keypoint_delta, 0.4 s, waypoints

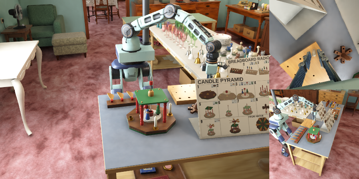R 448 717 1400, -1 100 0, -18 0 -98, 28. Base. Camera 794, -1 45 89, 100 2 0

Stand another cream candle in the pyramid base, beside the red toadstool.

R500502500496500478504500522 B500500500
